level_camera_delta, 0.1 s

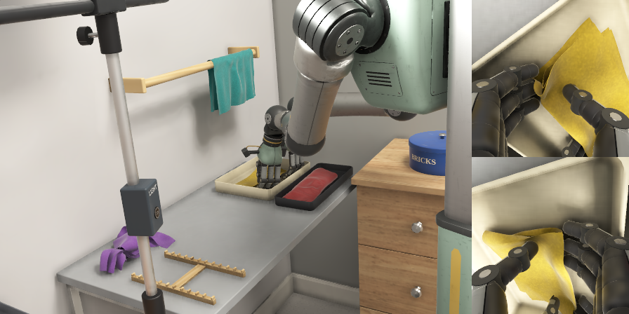R 106 602 1684, -27 95 16, 68 31 -66, 28, tips 0 -24 145, 23 23 146, 0 22 147, -23 22 147. L 30 604 1578, -26 95 17, -27 -24 93, 28, tips 0 24 145, 23 -22 147, 0 -22 147, -23 -20 145. Base. Camera 1393, -3 31 95, 100 9 0

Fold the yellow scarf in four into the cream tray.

R500501500500500500501t500500500i500502500m500500500r500500500 L499501499500500500501t500501500i500499500m500500500r500491503 B500500500
